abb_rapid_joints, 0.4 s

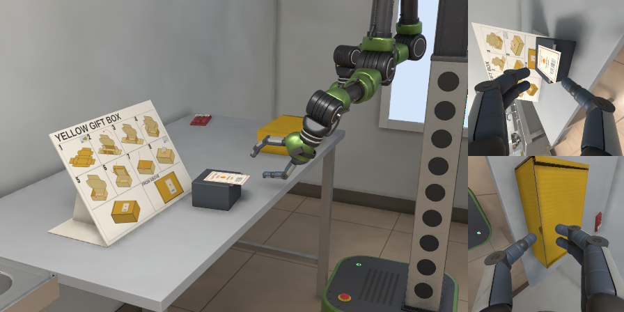R joints -61 -16 111 1 -96 64, 303 19 134, 62 -3 -78, 78 -4 63, 29, tips 0 -24 146, 12 23 147, -12 23 147. L joints 78 -2 89 21 -81 -75, 319 594 129, 88 8 -47, -47 -4 -88, 49, tips 0 34 145, 12 -33 147, -12 -33 146. Torso joints 768. Base. Camera -177 1975 632, 37 -88 -31, -92 -39 0
T_ROB_R: MoveAbsJ [-60.5,-15.7,111.0,1.2,-95.7,63.6], vmax, fine, tool0;
T_ROB_R: g_MoveTo 29.5;
T_ROB_R: Set_thumb [0.0,-23.6,145.7];
T_ROB_R: Set_index [11.5,22.9,146.8];
T_ROB_R: Set_middle [-11.5,23.0,146.7];
T_ROB_L: MoveAbsJ [78.1,-1.7,88.6,21.3,-80.9,-75.4], vmax, fine, tool0;
T_ROB_L: g_MoveTo 49.2;
T_ROB_L: Set_thumb [0.0,33.6,145.2];
T_ROB_L: Set_index [11.5,-32.8,146.5];
T_ROB_L: Set_middle [-11.5,-32.6,146.2];
Set_torso [767.8];
Set_base [0.0,0.0,0.0];

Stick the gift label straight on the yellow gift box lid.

T_ROB_R: g_MoveTo 29.8;
T_ROB_R: Set_thumb [0.0,-23.9,145.7];
T_ROB_R: Set_index [11.5,22.9,147.0];
T_ROB_R: Set_middle [-11.5,22.9,146.8];
T_ROB_L: MoveAbsJ [80.7,-0.8,79.9,30.7,-73.3,-83.0], vmax, fine, tool0;
T_ROB_L: g_MoveTo 39.9;
T_ROB_L: Set_thumb [0.0,28.6,145.2];
T_ROB_L: Set_index [11.5,-27.8,146.5];
T_ROB_L: Set_middle [-11.5,-28.6,146.2];
